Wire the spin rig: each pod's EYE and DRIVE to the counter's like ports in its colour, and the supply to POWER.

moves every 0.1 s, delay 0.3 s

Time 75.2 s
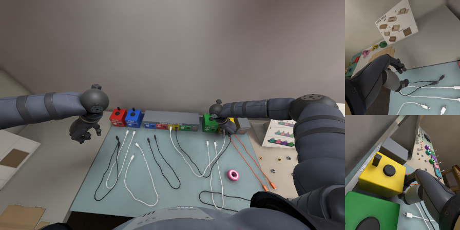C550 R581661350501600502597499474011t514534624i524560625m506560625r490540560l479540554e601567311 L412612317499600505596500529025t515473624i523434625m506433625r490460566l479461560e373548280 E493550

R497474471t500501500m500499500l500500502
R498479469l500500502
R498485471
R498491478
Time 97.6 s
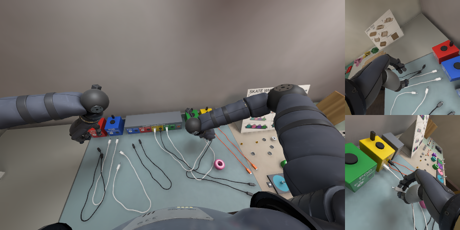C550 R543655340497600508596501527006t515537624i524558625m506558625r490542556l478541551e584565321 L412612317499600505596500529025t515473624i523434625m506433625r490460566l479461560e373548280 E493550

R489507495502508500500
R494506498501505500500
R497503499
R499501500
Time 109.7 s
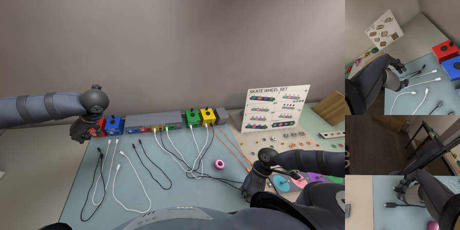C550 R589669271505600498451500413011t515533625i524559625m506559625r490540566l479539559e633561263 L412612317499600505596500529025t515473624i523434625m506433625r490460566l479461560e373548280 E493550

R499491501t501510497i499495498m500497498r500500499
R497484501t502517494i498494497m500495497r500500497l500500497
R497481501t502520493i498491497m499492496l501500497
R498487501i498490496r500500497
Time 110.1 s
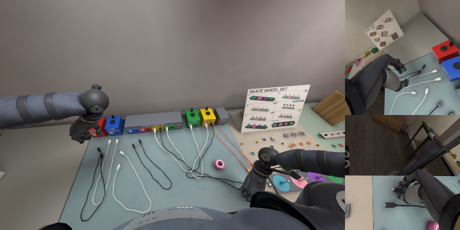C550 R589669271505600497451500413008t515533625i524556626m506557626r490540566l479539559e633561262 L412612317499600505596500529025t515473624i523434625m506433625r490460566l479461560e373547280 E493550

Rr500500497l501501498
R500500500l500500498
Rr500500497l500500498
R500498500r500501497l500500498
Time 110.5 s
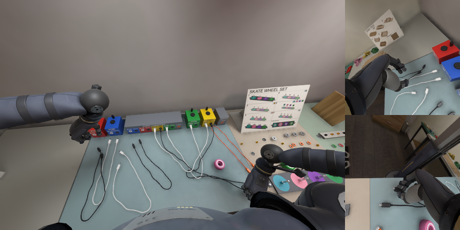C550 R588662271505600498451500413005t515536624i525557626m506557625r490540563l479540556e634559259 L412612317499600505596500529025t515473624i523434625m506433625r490460566l479461560e373548280 E493550

R500486499500498500500
R498472499500495499500r500501497l500501498
R493460500500491499500
R485454500500487499500
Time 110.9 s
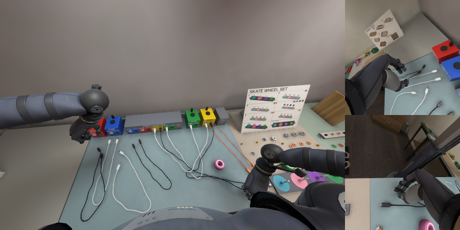C550 R588661271504600497452500412005t515536624i525556626m506556625r490541559l479540554e634559258 L412612317499600505596500529025t515473624i523434625m506433625r490460566l479461560e373547280 E493550

R473458501500483499500r500501499l500501499
R462468501499481499500
R455480501499480499500
R452489501500480499500r500501499l500500499e480517571
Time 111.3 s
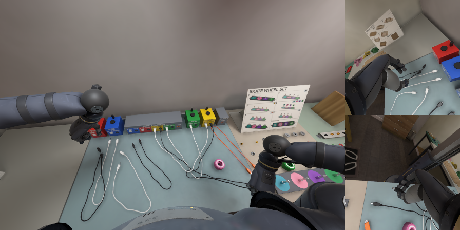C550 R583643271506600499466501406005t515536624i525556626m506556625r490541557l478541552e635555252 L412612317499600505596500529025t515473624i523434625m506433625r490460566l479461560e373548280 E493550

R452495501500480500500e467516579
R453498501500479499500
R453499501500478499500
R454500503500478500500
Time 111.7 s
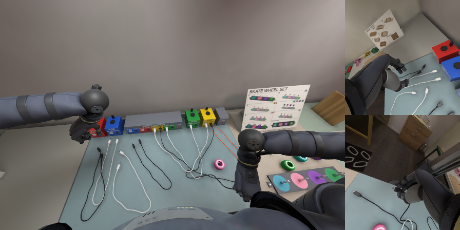C550 R563635272508600501496501400005t515536624i525556626m506556625r490543556l478542551e630562274 L412612317499600505596500529025t515473624i523434625m506433625r490460566l479461560e373548280 E493550

R455500507500478500500
R457500511500478500500
R460500517500478500500
R464500523500478500500e444499524
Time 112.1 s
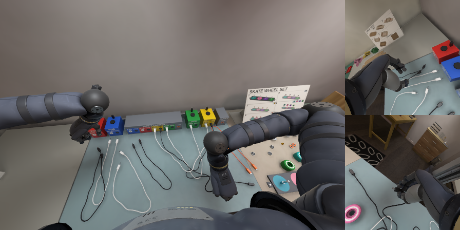C550 R543635273509600503529501404005t515536624i525556626m506556625r490543556l478542551e606570307 L412612317499600505596500529025t515473624i523434625m506433625r490460566l479461560e373548280 E493550

R469500530501478500500e453492518
R474500535501478500500e461488513
R479500538501478500500e466478511
R484500541501478500500e470470509
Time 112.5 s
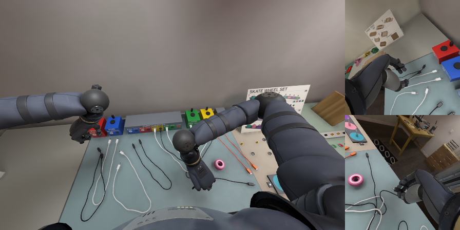C550 R528635280508600506556500417005t515536624i525556626m506556625r490543556l478542551e579573322 L412612317499600505596500529025t515473624i523434625m506433625r490460566l479461560e373548280 E493550

R487501544501478500500e474471506
R487503545501479499500e481480504
R486508545502479500500
R485513544502479500500
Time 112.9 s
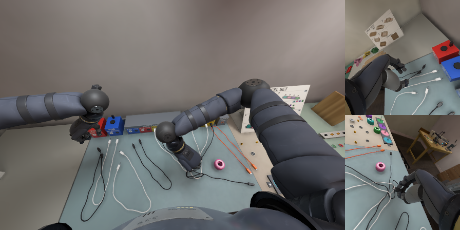C550 R517635299505599509583501444005t515536624i525556626m506556625r490543556l478542551e563564327 L412612317499600505596500529025t515473624i523434625m506433625r490460566l479461560e373548280 E493550

R483521541501481500500
R480528537501482500500
R480532528501484500500
R482532518501488501500e481524496
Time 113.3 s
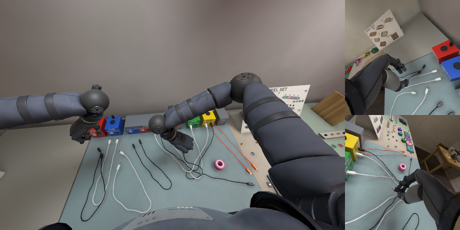C550 R511640320503599512596501473005t515536624i525556626m506556625r490543556l478542551e554559328 L412612317499600505596500529025t515473624i523434625m506433625r490460566l479461560e373548280 E493550

R487527510501492501500
R492519505501495501500
R496510502
R499504500500499500500
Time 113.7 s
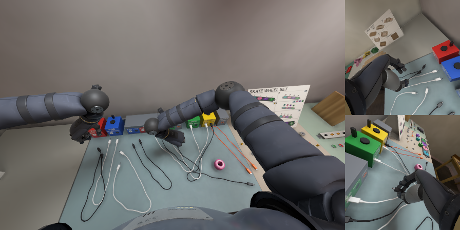C550 R503653331500599513600500493005t515536624i525556626m506556625r490543556l478542551e545566327 L412612317499600505596500529025t515473624i523434625m506433625r490460566l479461560e374547280 E493550

hold
hold
R500500500
hold
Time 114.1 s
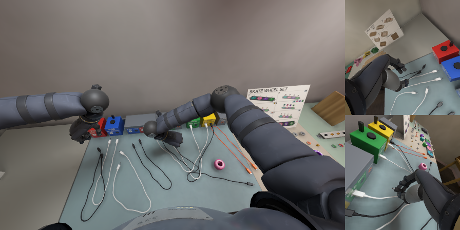C550 R501657332500599513600501497005t515536624i525556626m506556625r490543556l478542551e542570326 L412612317499600505596500529025t515473624i523434625m506433625r490460566l479461560e373548280 E493550

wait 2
R499502509498500500500
R497505520497501500500
R497506525496501500500
R496506526495501500500
R496506528495501500500
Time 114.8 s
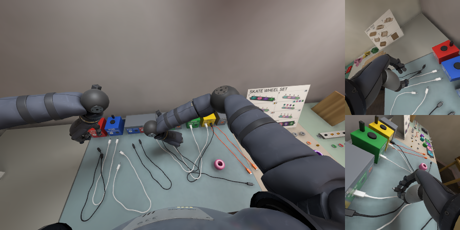C550 R501657333500599512600501497005t514536624i525556626m506556625r490543556l478542551e542570326 L412612317499600505596500529025t515473624i523434625m506433625r490460566l479461560e373548280 E493550

R496506529496500499500e489512495
R496504524497500500500e492515495
R498502518e496513496
R499501512500500500500e497509497
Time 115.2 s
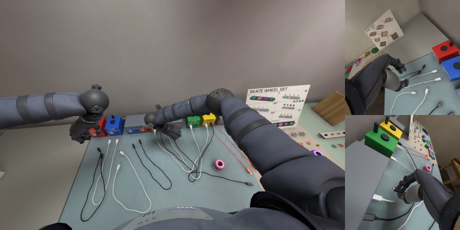C550 R499660345500600505600500495005t514536624i525556626m506556625r490543556l478542551e538572325 L412612317499600505596500529025t515473624i523434625m506433625r490460566l479461560e373548280 E493550

R499500507e499507497
R499499505e499505498
R500500504e499503499
R500500503e500505499
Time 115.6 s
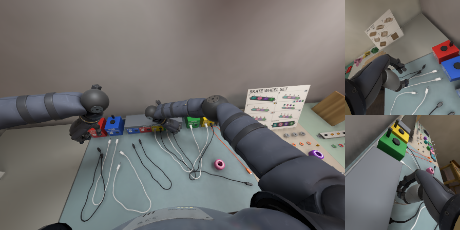C550 R498661353500600501600500495005t514536624i525556626m506556625r490543556l478542551e536578323 L412612317499600505596500529025t515473624i523434625m506433625r490460566l479461560e373548280 E493550

R499500504501501500500e500506498
R499500507501503500500e497506497
R498500509501504500500e494505497
R498499512501505500500e491505496
